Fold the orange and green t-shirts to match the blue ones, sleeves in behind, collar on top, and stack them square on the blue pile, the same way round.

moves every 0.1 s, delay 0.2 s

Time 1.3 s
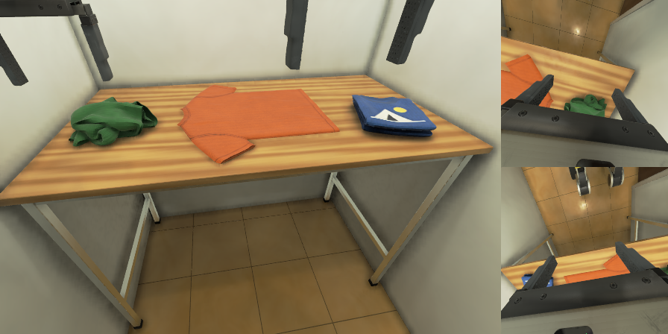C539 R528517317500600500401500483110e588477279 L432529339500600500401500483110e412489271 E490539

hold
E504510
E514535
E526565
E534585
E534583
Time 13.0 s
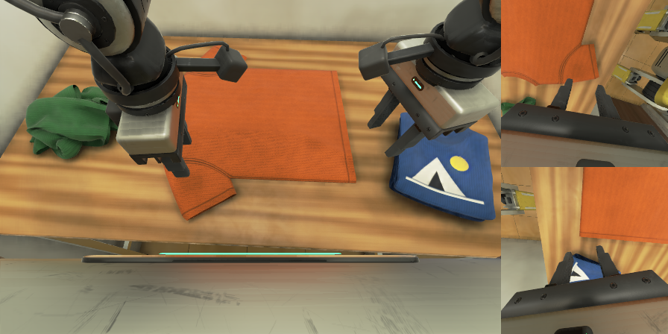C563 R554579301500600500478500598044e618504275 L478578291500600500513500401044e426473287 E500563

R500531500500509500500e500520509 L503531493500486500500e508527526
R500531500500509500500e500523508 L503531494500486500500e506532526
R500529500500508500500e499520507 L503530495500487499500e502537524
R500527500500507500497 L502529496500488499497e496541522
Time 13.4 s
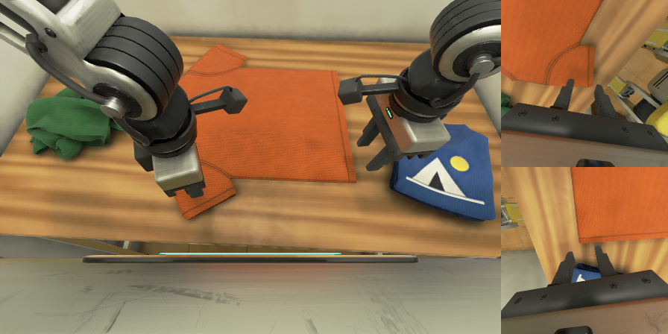C563 R554592301500600500493500600039e618512279 L479591288500600500534500406039e431484297 E500563

R500525500501506500500 L502527497500489500500e494540519
R500522500501506500500e499514504 L502523497501491500500e495535514
R500513500e500511501 L501513498501495500500e498521507
R500504500500501500500
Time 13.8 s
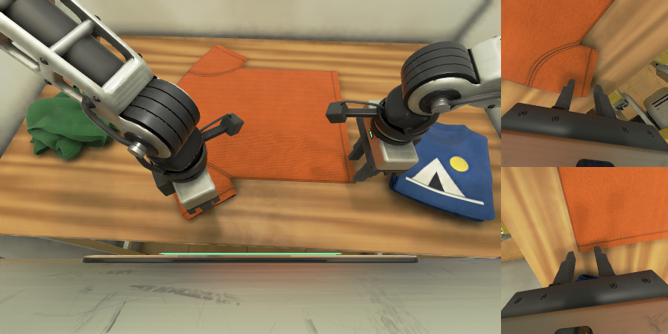C563 R554603301500600500503500600036e617519281 L480603286500600500548500412036e429501305 E500563

hold
L500500500
hold
R500502500 L500503500e498506501
R500505500 L500506500e496511502
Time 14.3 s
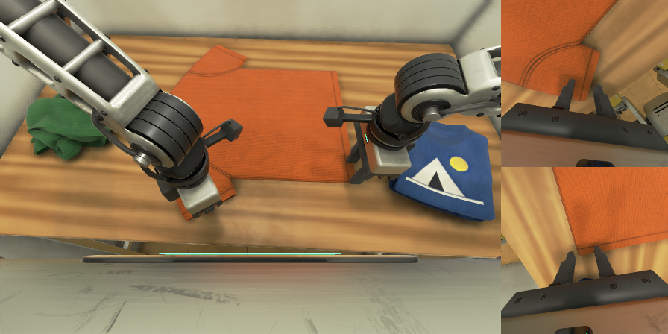C563 R554605301500600500504500600036e617520282 L480604286500600500550500413036e429503306 E500563

R500508500 L500508500e495514503
R500509500 L500509500e495515503
R500510500 L500509500e497517502
R499510500 L500509500e496515502
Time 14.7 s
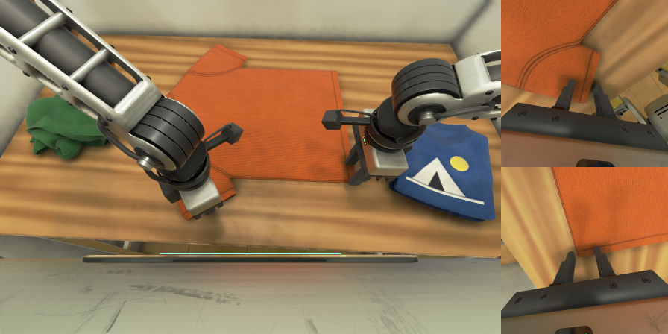C563 R554607301500600500504500600036e617521283 L480608286500600500549500413036e427508307 E500563

R500508500 L500508501e496514501
R500506500 L500507501e495512501
R500506500 L500505500e498510500
Le500506500
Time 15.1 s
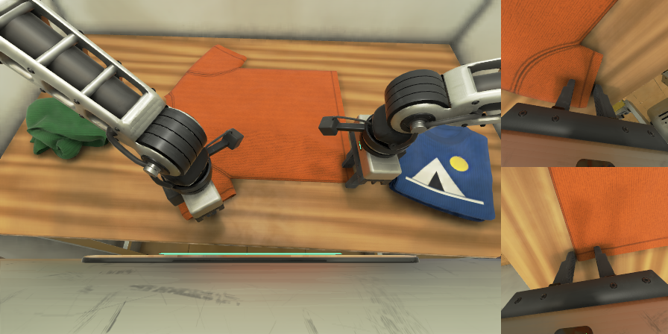C563 R554610301500600501504499600036e616523284 L480610286500600501549501413036e425514308 E500563

hold
hold
R500504501498500500496 L499504501499500500495
R500504502498500501491 L499503502499500499491
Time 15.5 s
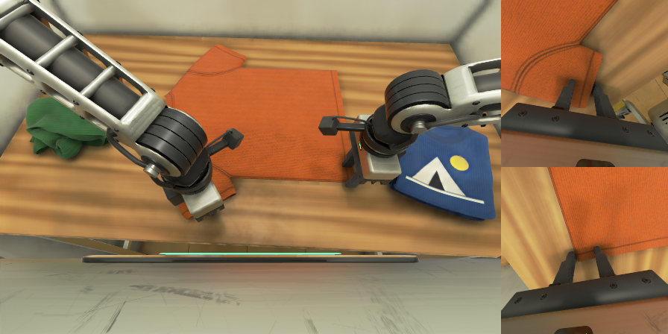C563 R554610301500600501504499600036e616523284 L480610286500600501550501413036e425514308 E500563

R500504503 L499503503
R500504502499500500494 L498503503499500500486e493507499
R500504503 L498503504
R501504502499500500496 L498503503499500500482
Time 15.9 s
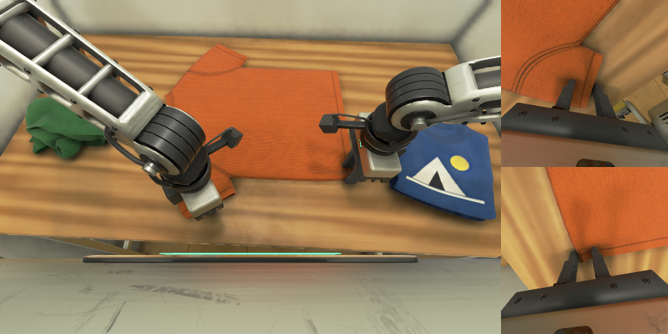C563 R554610302500600501504499600020e616523284 L480610287500600501549501413036e424515307 E500563

R501504503 L498503503
R501504502499500500495 L498503501499500500492
R501504503 L498503502
R501504503499500500495 L498503502499500500496
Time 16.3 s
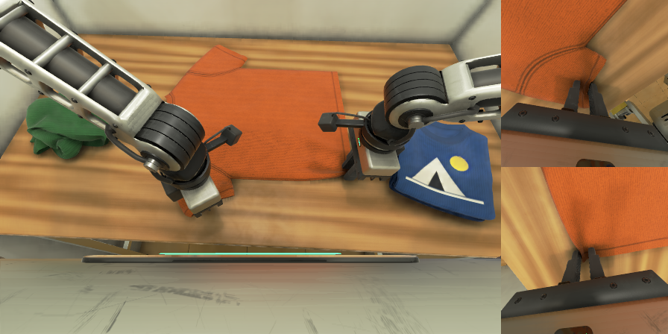C563 R554610303500600501504499600011e616523284 L479610288500600501549501413011e422515307 E500563

R501504504 L497503503
R501504504 L497503504
R501504504
L498503503e494506499
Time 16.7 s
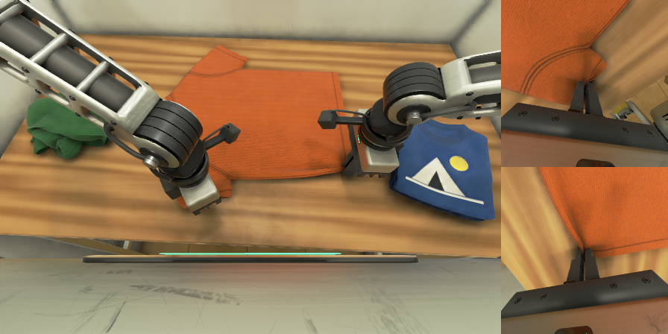C563 R554610304500600500504500600005e615522285 L479610289500600500549500413006e421515307 E500563

R501504502 Le494508499
hold
hold
hold
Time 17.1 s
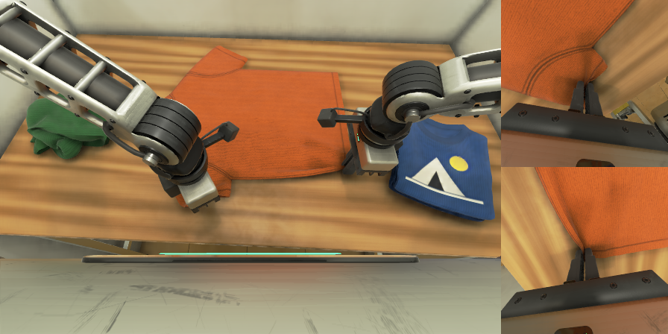C563 R554610305500600500504500600005e615523285 L478610290500600500549500413006e420517306 E500563

R500503501 L499502501
R500500501499500500500 L499497501499499500500
R501496501498500500500 L499491501
R501494501498500500500 L500487502499500500500
R500493501497500500500 L500486502498501500500
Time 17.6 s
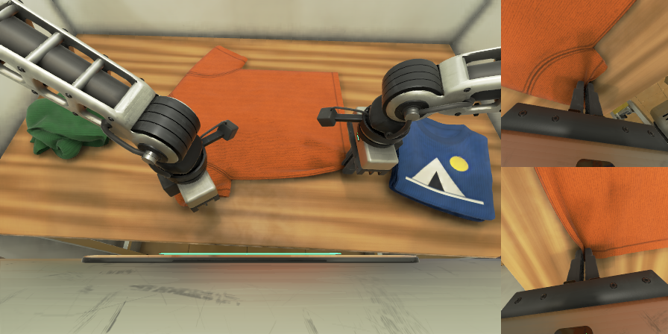C563 R554609305500600499504501600005e615522284 L478608290500600499550499413006e419515305 E500563

R500493501497500501500 L500487503498502500500
R500493502497500501500 L500486506498502500500
R500493503497500500500 L501486507498503500500
R500493503496500500500 L501485509498504500500
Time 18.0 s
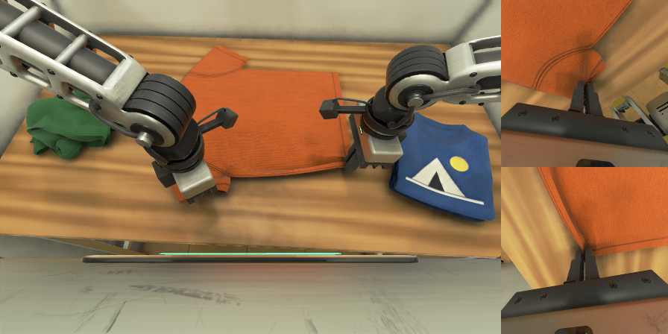C563 R554606305499600495504505600005e615521284 L478602291500600497548497412006e417511304 E500563

R500494504496500500500 L500485511498505500500
R500494505497500500500 L500485513498506500500
R500493506496500500500 L501486515497507500500e499491497
R501493507496500500500 L501486517497509499500
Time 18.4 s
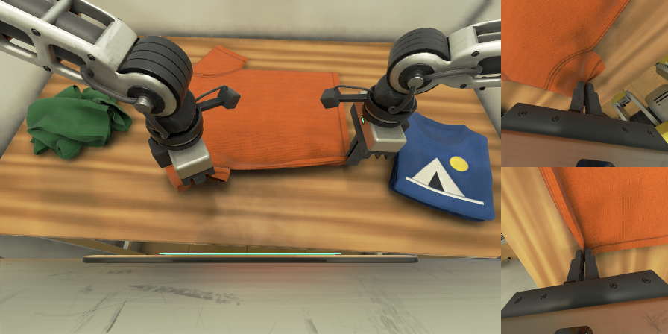C563 R554603307499599489504511599005e614520285 L478596296500600494541494409005e415507302 E500563

R501494508496500500500 L501487519498510499500
R500495508496500500500 L500488521498511499500
R500495509496500500500 L501490523498513499500
R500496510495500500500 L501491524497514499500
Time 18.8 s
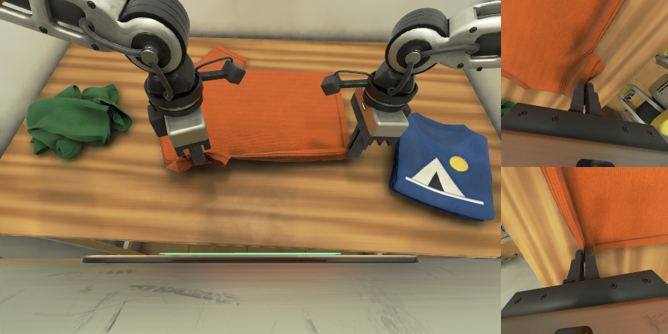C563 R554601311499599483504517599005e613519287 L479590304500599490528490404005e414505301 E500563

R500497510495500500500 L501493525497515498500
R501497510496500500500 L501495527497516498500
R501498511496500500500 L501498528498517498500
R501499511495500500500 L501499528498518497500
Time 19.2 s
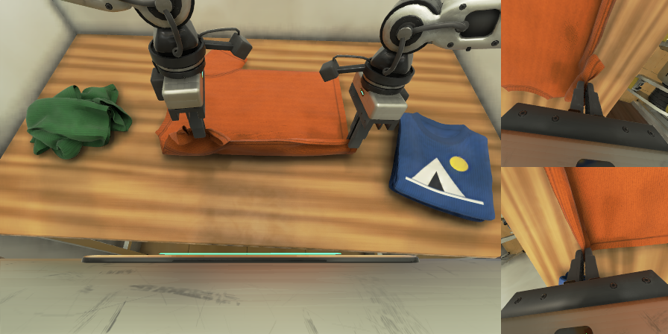C563 R555599315499597477504523597005e610519290 L479587315500599485506485401005e415507302 E500563

R500501511495500500500 L501501528497517497500
R500501511496500500500e491501508 L501503527498516497500
R500502510496500500500e489500509 L501506526498516497500
R500502510496500500500 L501507525498515497500e514509507
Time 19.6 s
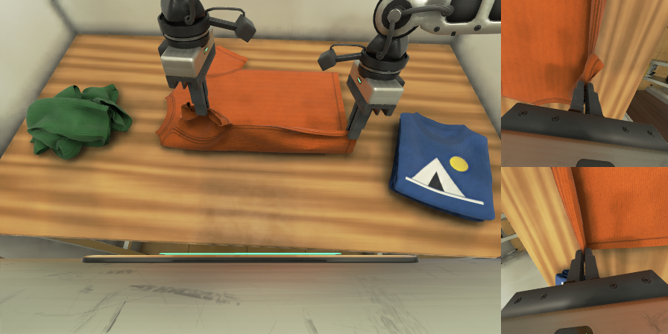C563 R555599320499595470504530595005e606519293 L480587327500598481480482404005e419512305 E500563

R500503509496500501500 L501509524498513498500
R500504508496500501500 L500510522498512498500
R500506507496500500500 L500512520497511498500
R500505507496500500500 L501513518498509498500
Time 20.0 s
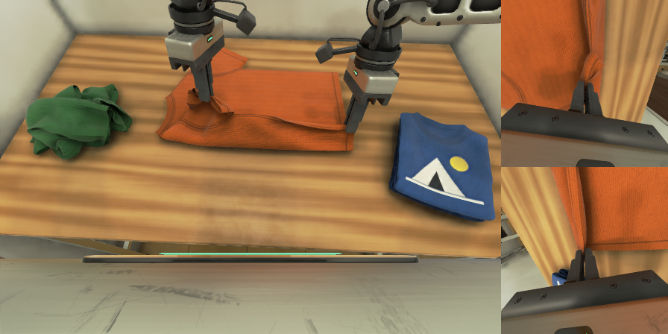C563 R555600324498593464504536593005e602520296 L480590337499597478461479411005e425516308 E500563

R501506506496500500500 L501514515498508498500
R501506506496500500500 L501513514498507498500
R500506505496500500500 L500513512498505499500
R500506504497500500500 L500514509498504499500
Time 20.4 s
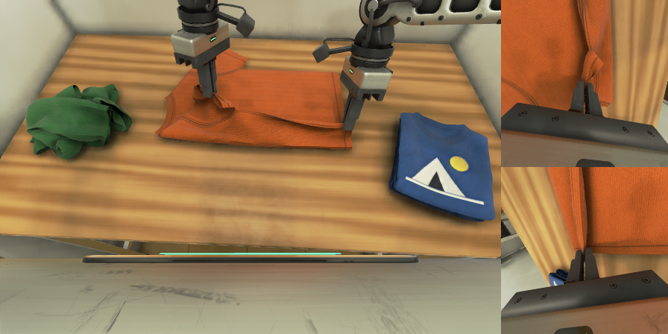C563 R555602326498591458503542591005e599523299 L480596344499597474449477417005e432523310 E500563

R500505503497500500500 L500514507499503499500
R500505502497500500500 L500513506499503499500
R500506501497500500500 L501513504
R500505501497500500500 L501512503499501500500
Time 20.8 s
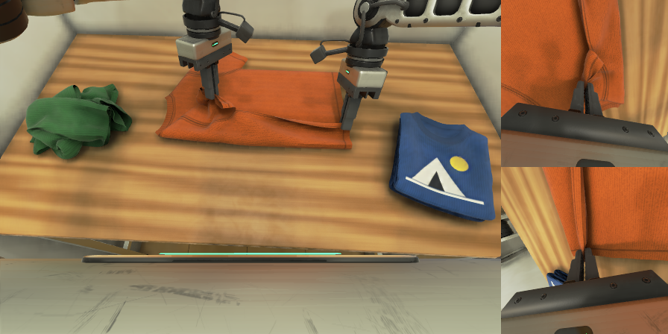C563 R555605328498589454504546588005e596526301 L480602348499596471444476420005e436528311 E500563

R500504501 L500511502498501500500
R500504501498500500500 L500509501
R500503500 L500505500
hold
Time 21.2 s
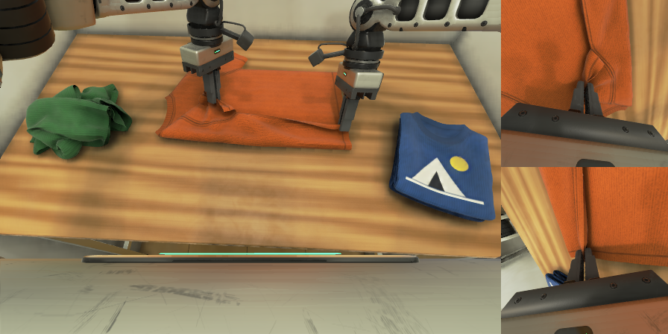C563 R555607328498587450504550587005e593528302 L480607349499595469443474422005e440532311 E500563

hold
hold
hold
L500496498
L500492496
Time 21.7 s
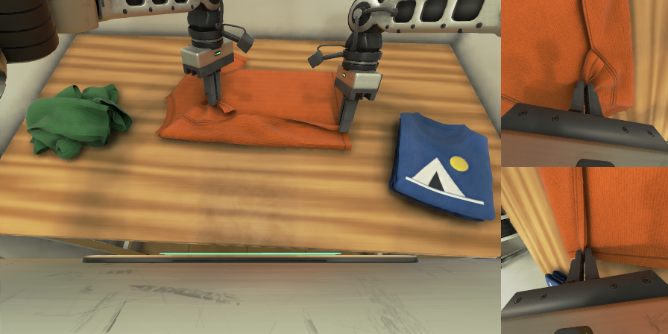C563 R555607328498587450504550587005e593528302 L480607349499595469443474422005e440532311 E500563

L499490494
L499490492
L499491492
L499492491
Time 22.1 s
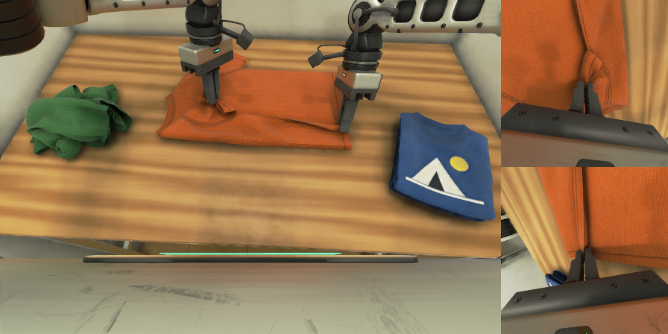C563 R555607328498587450504550587005e593528302 L480603346499595470443474422005e436529311 E500563

L499495490499500500500
L498497489
L498500488
L497503489
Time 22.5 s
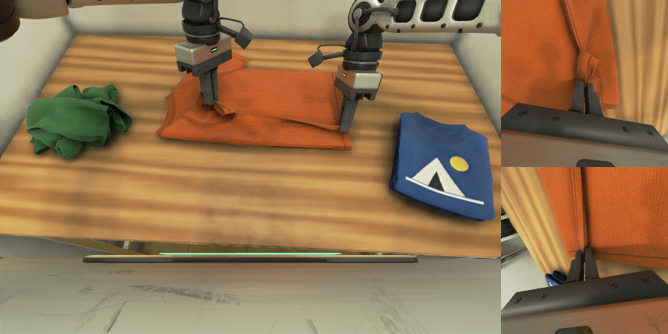C563 R555607328498587450504550587005e593528302 L480601342499595469443474422005e432526310 E500563

L498506493
L499508498
L500509502
L500509505
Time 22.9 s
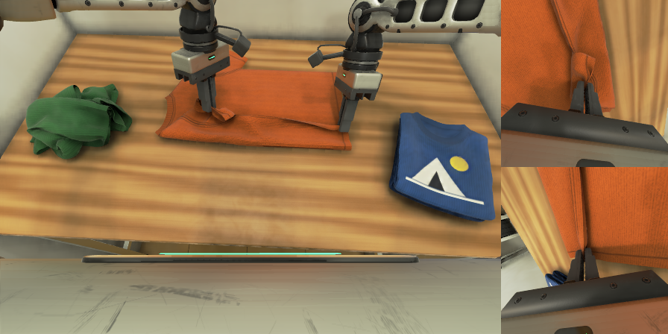C563 R555607328498587450504550587005e593528302 L479603339499595469443474422005e430527309 E500563

L500508507
L500507507
L500505505
hold
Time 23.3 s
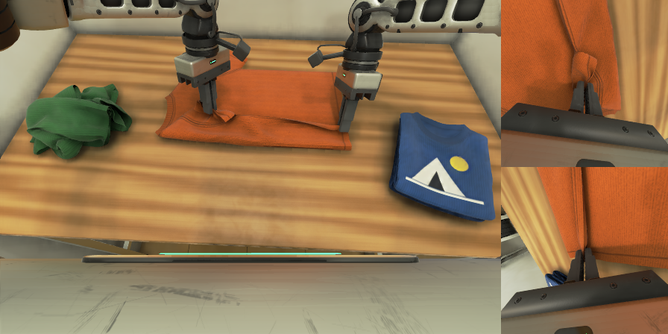C563 R555607328498587450504550587005e593528302 L479606341499595469443474422005e432530310 E500563

L501500500
hold
L500500500
hold
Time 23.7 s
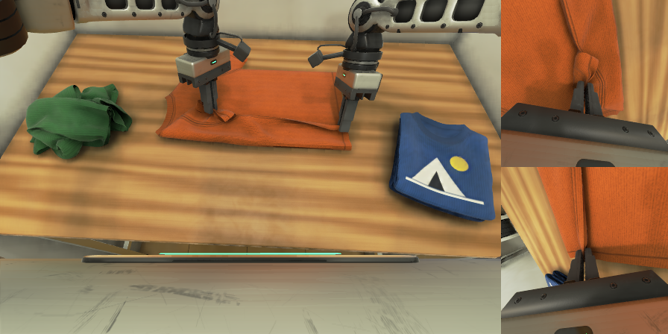C563 R555607328498587450504550587005e593528302 L479607342499595469443474422005e433530310 E500563

L500497499501498500500
L500491496502496501500
L499486494503494502500
Re500500500 L499483492504492502500e487481497
L499483489504490502500
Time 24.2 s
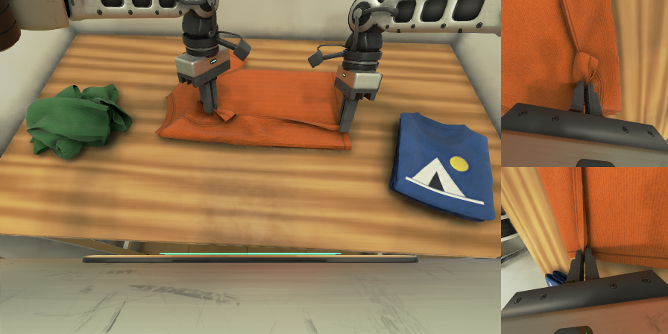C563 R555607328498587450504550587005e593528302 L479604341499596471447475419005e430527309 E500563

L499483487504489503500
L499484485504489503500
L499486482505488502500
L499489479504487502500
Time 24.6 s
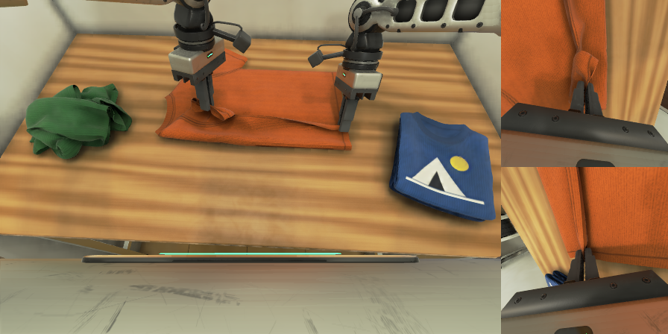C563 R555607328498587450504550587005e593528302 L479597336499597477460479411005e423519308 E500563

L500490477504487502500
L500491475504486502500
L500492472504486502500
L500495471504486502500
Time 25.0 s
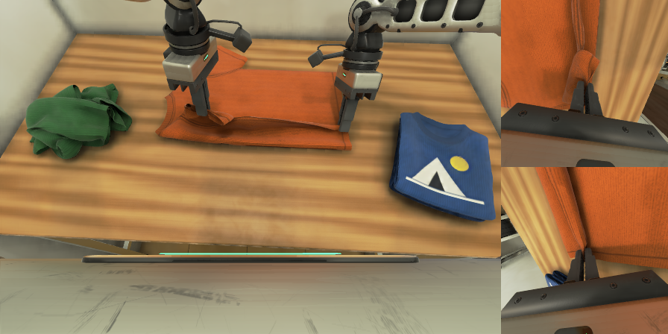C563 R555607328498587450504550587005e593528302 L478592326500599484479484404005e417513304 E500563

L500498471505487502500e493487494
L500502471505487501500e495489495
L500506471504488501500e497494497
L499510472503489500500e499498498
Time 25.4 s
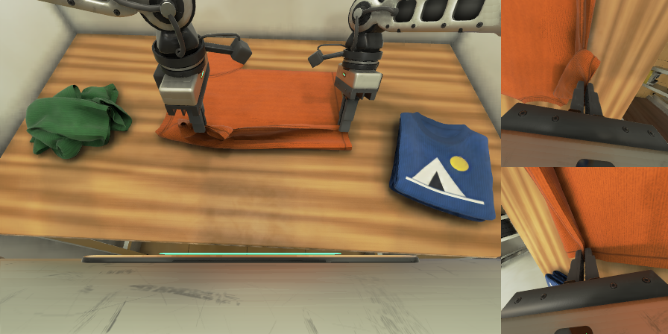C563 R555607328498587450504550587005e593528302 L478591314500600492499492400005e413508301 E500563

L500511473503489500500e501500500
L500511475503490500500
L500512478503492501500
L499509485502495501500
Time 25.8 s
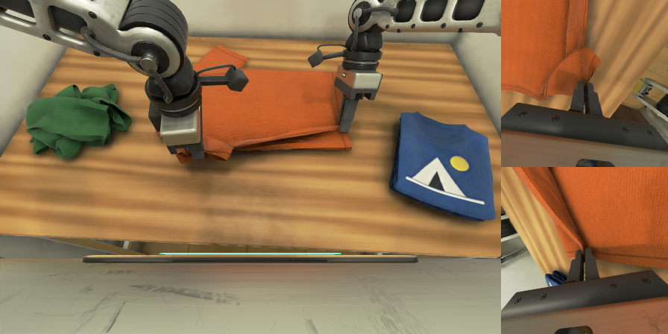C563 R555607328498587450504550587005e593528302 L478594302501600497516497401005e413507301 E500563

L500504493501497500500
L500501498
hold
hold
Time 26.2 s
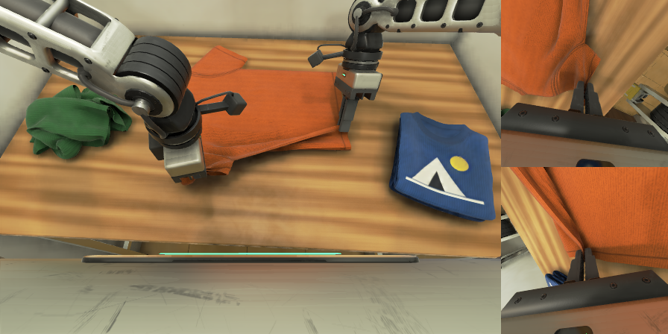C563 R555607328498587450504550587005e593528302 L478597297500600500522500403005e415508302 E500563

L499497505499502500500
L499494510498505500500
L499493514498506500500
L499493515497506500500
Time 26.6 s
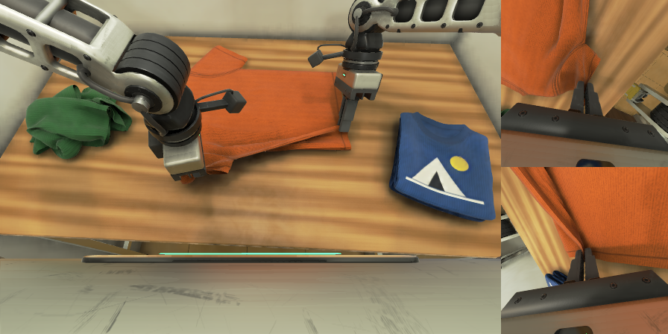C563 R555607328498587450504550587005e593528302 L478596299500600499519498402005e414508302 E500563

L499493517497507500500
L499493518497508500500
L499494519497509500500
L499495520497509499500
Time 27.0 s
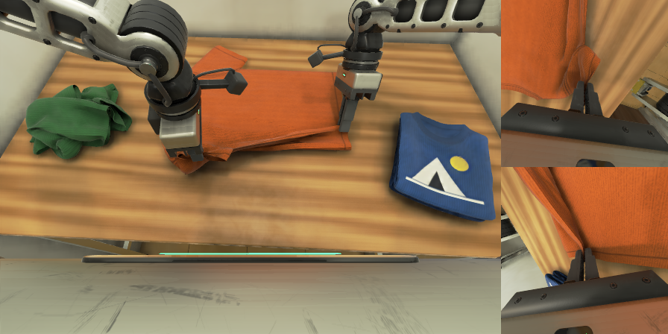C563 R555607328498587450504550587005e593528302 L477593306500600494509494401005e413508301 E500563

L499497521496509499500
L499500522496509499500
L500502522495510499500e507505505
L499503522495510499500
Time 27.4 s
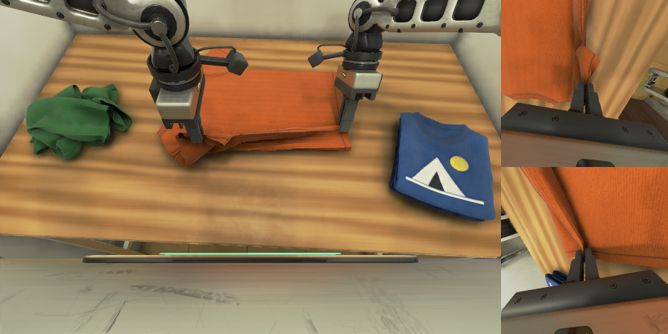C563 R555607328498587450504550587005e593528302 L477592315500599488495488401005e413510302 E500563

L499504522495509499500
R500500500 L500505522495509499500
L500507521495509498500
L500508521495509498500
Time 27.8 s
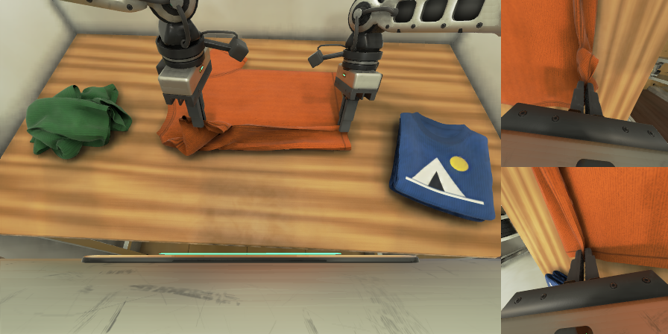C563 R555607328498587450504550587005e593528302 L477594325500598480481480404005e417514305 E500563

L499509520495509498500
L500509519495509498500
L500511517495508498500
L500514516495507498500
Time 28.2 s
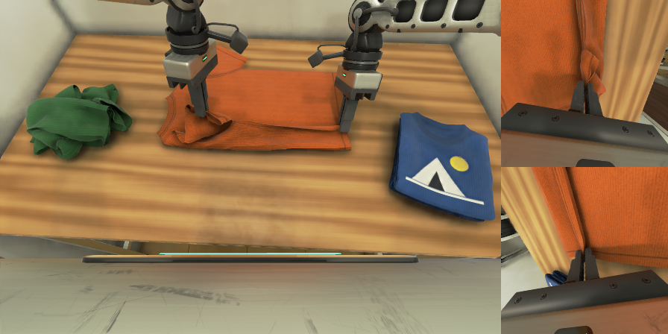C563 R555607328498587450504550587005e593528302 L477597333500596472468473409005e423520307 E500563

L500515515495506498500
L500515514496506499500
L500514512497505499500
L500512510498504499500
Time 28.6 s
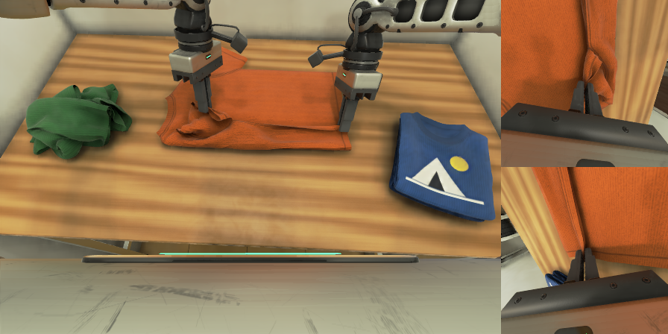C563 R555607328498587450504550587005e593528302 L477603340499594465458468415005e431527310 E500563

L500506506499502499500
L500502502
hold
hold
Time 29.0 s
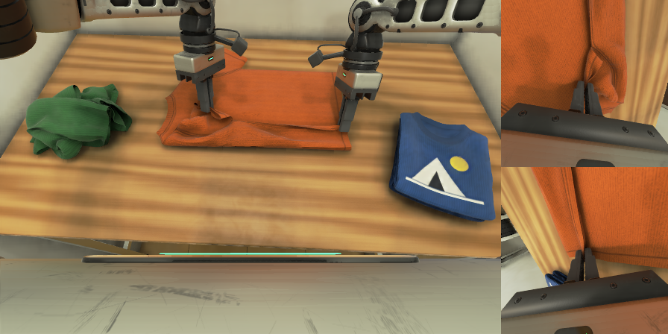C563 R555607328498587450504550587005e593528302 L477607343499593463455466417005e435531310 E500563

R500498502500500500512 L501498502500500500512
R500496504500500500529 L501497504500500500529
R500495505 L502496505
R500495505 L502497505
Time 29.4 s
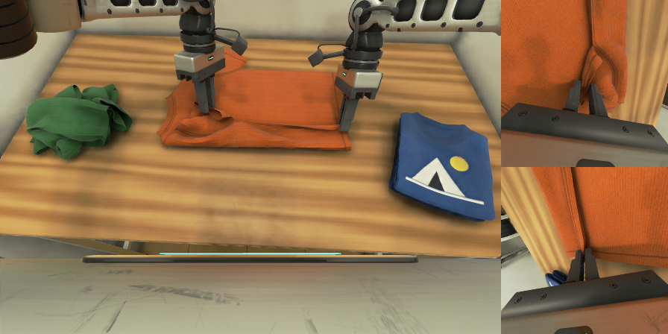C563 R555606329498587450504550587033e593528302 L477606343499593463455466417034e435530310 E500563

R500496504 L502497504
R500496504 L502497503
R500494505 L502494505
R500490506 L502490506
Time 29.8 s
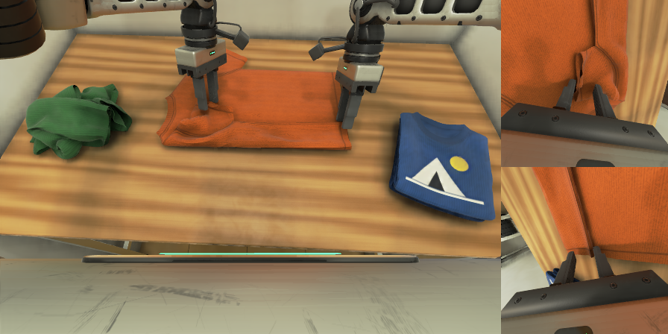C563 R555604331498587450504550587034e592527303 L478605345499593463455466417034e438530311 E500563

R501485506 L502485506
R500481506 L502481506
R500478505 L502478505
R500479503 L502479504
